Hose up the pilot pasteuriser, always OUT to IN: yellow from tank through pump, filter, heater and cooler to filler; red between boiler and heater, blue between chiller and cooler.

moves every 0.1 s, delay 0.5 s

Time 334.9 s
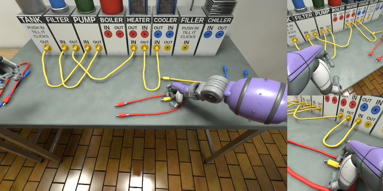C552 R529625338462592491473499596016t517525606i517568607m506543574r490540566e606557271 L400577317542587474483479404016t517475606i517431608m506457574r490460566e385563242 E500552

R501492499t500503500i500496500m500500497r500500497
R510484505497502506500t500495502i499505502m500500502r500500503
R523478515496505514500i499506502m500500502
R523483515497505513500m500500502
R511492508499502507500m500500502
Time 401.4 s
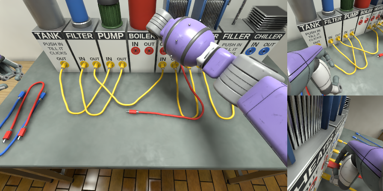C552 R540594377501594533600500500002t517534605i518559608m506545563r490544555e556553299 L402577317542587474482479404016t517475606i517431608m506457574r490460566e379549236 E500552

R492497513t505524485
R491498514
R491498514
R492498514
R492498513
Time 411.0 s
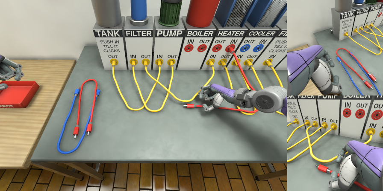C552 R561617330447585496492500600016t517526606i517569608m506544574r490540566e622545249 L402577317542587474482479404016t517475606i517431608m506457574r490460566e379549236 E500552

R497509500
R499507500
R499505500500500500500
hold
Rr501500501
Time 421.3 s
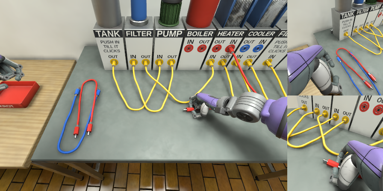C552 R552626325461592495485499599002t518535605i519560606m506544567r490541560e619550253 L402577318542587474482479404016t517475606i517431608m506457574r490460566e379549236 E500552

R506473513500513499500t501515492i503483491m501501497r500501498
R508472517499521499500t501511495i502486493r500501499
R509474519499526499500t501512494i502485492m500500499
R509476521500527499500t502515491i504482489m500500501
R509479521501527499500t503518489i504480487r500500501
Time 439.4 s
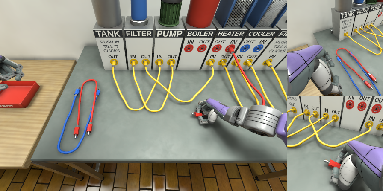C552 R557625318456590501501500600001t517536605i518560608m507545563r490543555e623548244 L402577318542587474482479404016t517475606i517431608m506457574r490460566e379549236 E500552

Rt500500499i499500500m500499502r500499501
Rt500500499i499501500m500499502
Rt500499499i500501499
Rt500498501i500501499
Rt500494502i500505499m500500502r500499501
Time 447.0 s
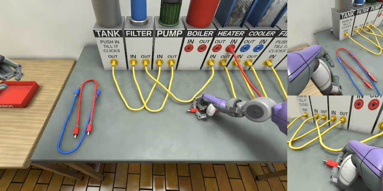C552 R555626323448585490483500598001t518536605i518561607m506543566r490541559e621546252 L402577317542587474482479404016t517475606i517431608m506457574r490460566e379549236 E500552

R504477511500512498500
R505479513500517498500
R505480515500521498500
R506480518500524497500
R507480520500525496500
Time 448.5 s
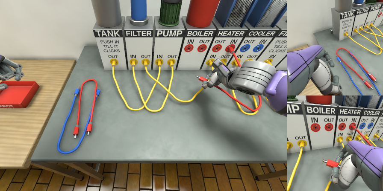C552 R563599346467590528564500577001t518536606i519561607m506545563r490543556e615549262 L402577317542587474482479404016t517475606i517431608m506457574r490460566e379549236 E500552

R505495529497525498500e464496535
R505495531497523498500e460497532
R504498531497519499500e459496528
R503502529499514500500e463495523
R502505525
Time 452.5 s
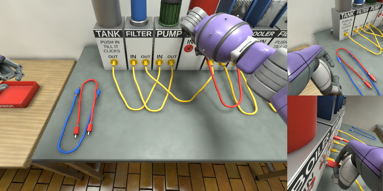C552 R569595382502594534600500494001t516537605i518561607m506545563r490543556e572548298 L402577318542587474482479404016t517475606i517431608m506457574r490460566e379549236 E500552

R500500496
hold
hold
hold
hold
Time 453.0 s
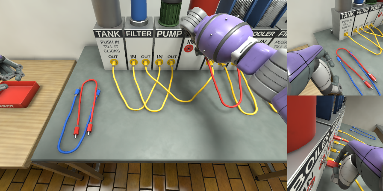C552 R569595381502594535600500494001t518537605i519561607m506545563r490543556e573548297 L402577318542587474482479404016t517475606i517431608m506457574r490460566e379549236 E500552

hold
R500499499500497500500
R499498499501495500500
R499499502501496500500
R500500504
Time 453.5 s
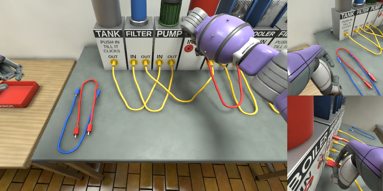C552 R569595380502594534600500494001t518537605i519561607m506545563r490543556e574549297 L402577318542587474482479404016t517475606i517431608m506457574r490460566e379549236 E500552

R500500505
R500500506
hold
hold
hold
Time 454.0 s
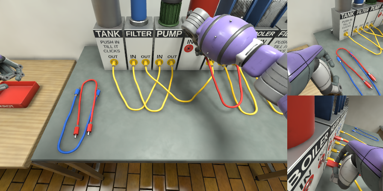C552 R569594381500594535600500499001t518537605i519561607m506545563r490543556e575549296 L402577318542587474482479404016t517475606i517431608m506457574r490460566e379549236 E500552

hold
R498499505501499500500
R497499508502498500500
R495499510503498500500
R494499511
R493498512
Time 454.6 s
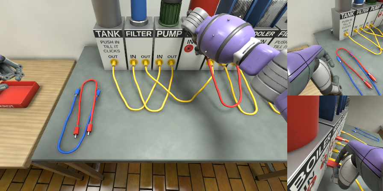C552 R569594382500594535600500499001t517537605i519561607m506545563r490543556e574548297 L402577318542587474482479404016t517475606i517431608m506457574r490460566e379549236 E500552

R492497514t505524484
R491498516
R491498516
R491497514
R491497512
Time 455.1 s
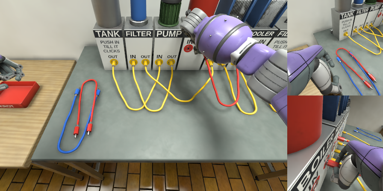C552 R568594385500593538600500499001t516538605i518562607m506545563r490543556e571548298 L402577318541587474482480404016t517475606i517431608m506457574r490460566e379549237 E500552

hold
hold
hold
hold
hold
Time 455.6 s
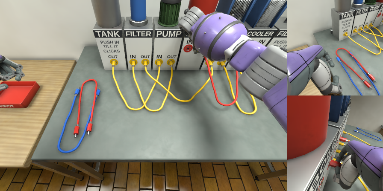C552 R567594387500593538600500499000t513540603i518564608m506545563r490543556e567548300 L402577318541587474482480404016t517475606i517431608m506457574r490460566e379549237 E500552

R497498505
R502500499
R503500497e514499497
R503500497e509498498
R502500497e504499499
hold
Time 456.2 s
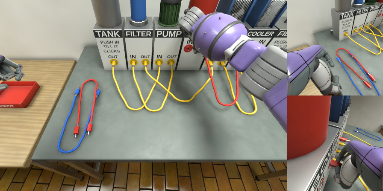C552 R567594387500592538600500499000t513540603i518564608m506545563r490543556e569548299 L402577318541587474482480404016t517475606i517431608m506457574r490460566e379549237 E500552

hold
hold
R501500500t504518488i504479487
R500500501t501506497i501492497
Rt501500500i500500501
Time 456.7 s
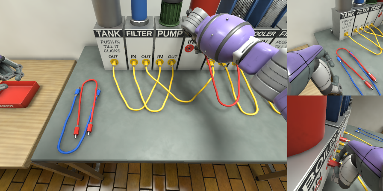C552 R568594385499592538600500501001t516538605i518563608m506545563r490543556e573548297 L402577318542587474482479404016t517475606i517431608m506457574r490460566e379549235 E500552

Rt501499500i501501500
Rt501499500i500502499
R500500499t501498501i500502499
R500495497t500494500i499505499m500499502r500499502
R500489493t501490502i499505500m500499505r500499505
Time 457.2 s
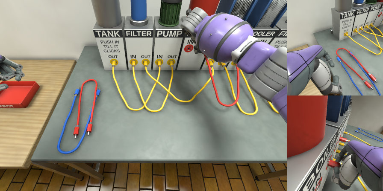C552 R568594386499592538600500501003t515536605i518564609m506545563r490543556e572547297 L402577318542587474482479404016t517475606i517431608m506457574r490460566e379549236 E500552

R500481486i499502500m500500506r500499505
R500476478t501496501m500500506r500499506
R500471468t500499500m500500506r500499505
R501470457m500499505r500499504e535494484
R501479448e537497479
R501491443e535500477
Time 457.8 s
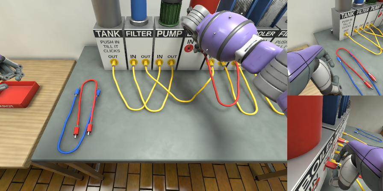C552 R568590382500592538600500501015t517527606i517570608m506544567r490542560e577547296 L402577318542587474482479404016t517475606i517431608m506457574r490460566e379549236 E500552

R500502443e534491477
R501508444499500500500e532480478
R501505451e525476482
R501501461e518478487
R500499478e510486493
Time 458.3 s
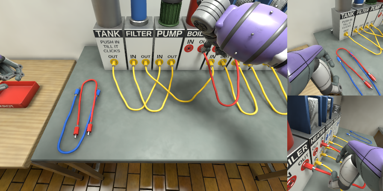C552 R569578359499592539600500501016t517526606i517569608m506543574r490540566e595545287 L402577318542587474482479404016t517475606i517431608m506457574r490460566e379549236 E500552

hold
hold
hold
R500500500 B501501501
B506505508
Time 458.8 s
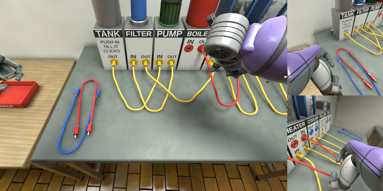C552 R569580336500592539600500501015t517526606i517569608m506543574r490540566e607536278 L402577317542587474482479404016t517475606i517431608m506457574r490460566e379549236 E500552

B515512521
B526520535
B534527545
B538531551
B539533554
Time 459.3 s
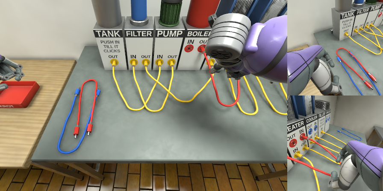C552 R569580336499592538600500501015t517526606i517569608m506543574r490540566e606536279 L401577318541587474482479404016t517475606i517431608m506457574r490460566e378549236 E500552

B537531551
B530525542
B521517530
B511508515
hold
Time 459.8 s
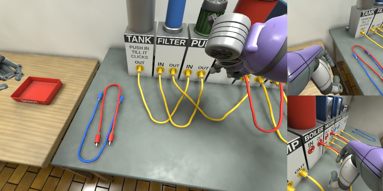C552 R569580336499592538600500501015t517526606i517569608m506543574r490540566e606535278 L402577317542587474483479404016t517475606i517431608m506457574r490460566e379549235 E500552

hold
hold
hold
hold
hold
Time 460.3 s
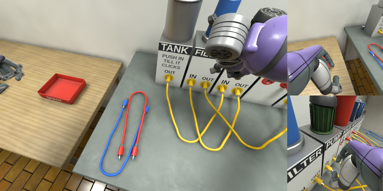C552 R569580336500593538600500501015t517526606i517569608m506543574r490540566e607535278 L402577318542587474482479404016t517475606i517431608m506457574r490460566e379549235 E500552

hold
R489497496500495500500t500496500i499503500
R476494492500489500500t499490501i499509500e497495504
R466493490499480501500t498486507i498514507e498493503
R462494489497472502500t498487511i499511510e501494500
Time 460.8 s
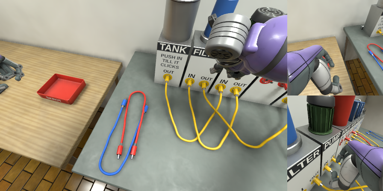C552 R569580336500592538600500501015t517526606i517569608m506543574r490540566e607535278 L402577318542587474482479404016t517475606i517431608m506457574r490460566e379549236 E500552

R462496490496468504500i499507509e505495496
R465498491497468505500t499496504i500504504e507496493
R467499491497467505500t500498502i500502502
R467501490497467506500
R469502490497468507500
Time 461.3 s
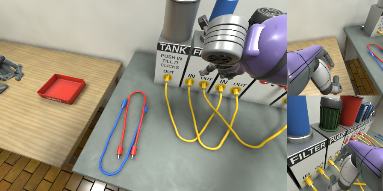C552 R556577332488593535596502529036t515512613i515583615m506543574r490540566e606533280 L402577318542587474482479404016t517475606i517431608m506457574r490460566e379549236 E500552

R470503489498468508500
R471505489498468508500
R472506489498469508500e509503489
R472506489499469509500e506502492
R472507489500468510500e502503495
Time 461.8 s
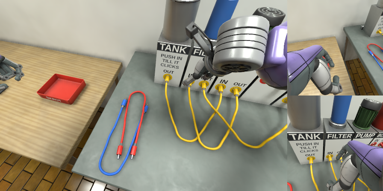C552 R536577326464592514562512577043t515507619i515586620m506543574r490540566e610533275 L402577317542587474482479404016t517475606i517431608m506457574r490460566e379549236 E500552

R472509489500468509500
R472509489501469509500
R472511488501468509500
R473512489502469508500
R472513488503469508500
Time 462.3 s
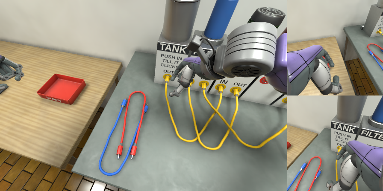C552 R520580318451586486506520598043t515507619i515586620m506543574r490540566e613535271 L402577317542587474482479404016t517475606i517431608m506457574r490460566e379549236 E500552

R473514487503469507500
R473515486504468506500
R472517486505468505500
R473519485505468504500
R473521484505468503500e464520521
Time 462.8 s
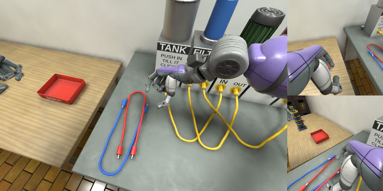C552 R505585310455579459448513584043t515507619i515586620m506543574r490540566e608540276 L402577318542587474482479404016t517475606i517431608m506457574r490460566e379549236 E500552

R474525483506468503500e460518520
R475530482506469501500
R479534483506476500500
R483538484505484500500
R490534488503492500500
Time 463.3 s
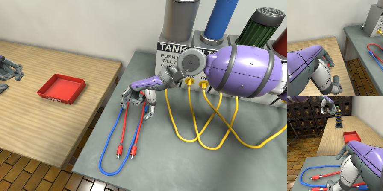C552 R491595302477580444409502541043t515507619i515586620m506543574r490540566e591551287 L402577317541587474482479404016t517475606i517431608m506457574r490460566e379549236 E500552

R495526492
R499515496501500499500
hold
hold
hold
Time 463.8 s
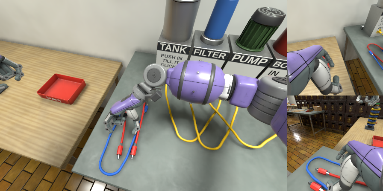C552 R482613293498584446400499503043t515507619i515586620m506543574r490540566e574562291 L402577317541587474482479404016t517475606i517431608m506457574r490460566e379549236 E500552

R492496491505500508500
R484493481510500516500e514507490
R482491476512500519500
R484492478511500517500
R489500486507500511500
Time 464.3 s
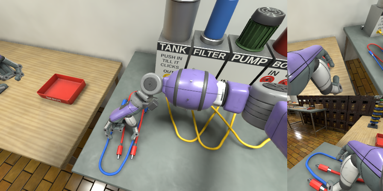C552 R482617292499585447400500503043t515507619i515586620m506543574r490540566e573563291 L402577317542587474482479404016t517475606i517431608m506457574r490460566e379549236 E500552

R496508495
R500510500
R500507500
R498505500
R496504500
